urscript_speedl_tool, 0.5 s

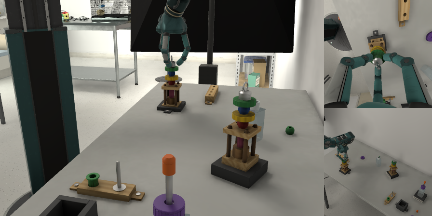R 30 209 1076, 1 100 0, 57 0 -82, 30, tips 0 -23 153, 20 12 153, -20 12 153. Base. Camera 372, 0 33 94, 100 1 0

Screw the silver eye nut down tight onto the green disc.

speedl(in_tool([-0.002, 0.000, 0.000, 0.00, 0.00, -0.08]), a=5)
rq_move(212)
set_thumb([0.000, 0.006, 0.000])
set_index([-0.007, -0.005, 0.000])
set_middle([0.009, -0.005, 0.000])
set_base([0.000, 0.000, 0.000])
